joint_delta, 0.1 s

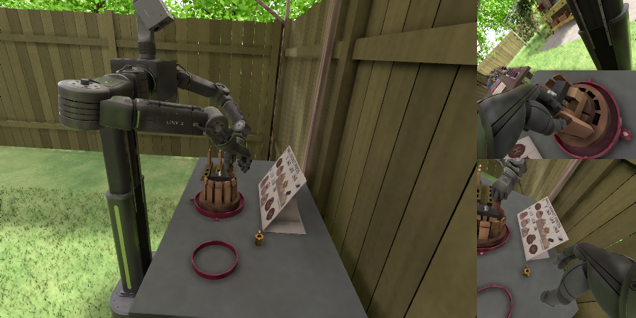R joints 93 90 -104 119 95 -44 -16, 433 -330 369, 0 1 -100, 76 65 1, 50, tips 13 8 105, 20 70 105, 5 71 105, -8 33 55, -17 32 50. L joints 67 42 -103 97 108 -51 -80, 386 105 190, 1 1 -100, 49 87 2, 5, tips 13 -30 105, 20 -47 106, 5 -47 106, -8 -35 50, -18 -34 45. Torso joints 923. Base. Camera 450 -1044 715, -1 92 -39, 100 4 5

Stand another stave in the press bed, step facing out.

R500500500500500500500499t500500500i500500500m500500500r500500500l499500499 L496494497499492507505495t501493498i499504499m501502499r500500500l500500500 B500500500
